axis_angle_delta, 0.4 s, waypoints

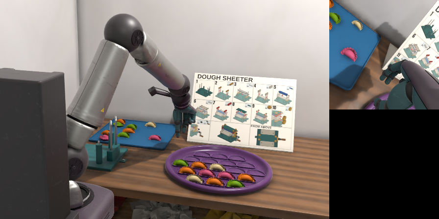R 588 -201 81, 0 0 -100, 100 -7 0, 40, tips 15 20 124, 24 75 126, 6 74 125, -10 40 66, -21 39 60. Base. Camera -701 -413 547, 94 20 -28, 22 -98 3

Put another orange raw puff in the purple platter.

position: 10.3 13.4 0.0; rotation: 0.00 -0.11 -0.99 3.1; gripper: 4.0; thumb: 0.0 0.0 0.0; index: 0.0 0.0 0.0; middle: 0.0 0.0 0.0; ring: 0.0 0.0 0.0; little: 0.0 0.0 0.0
base: 0.0 0.0 0.0
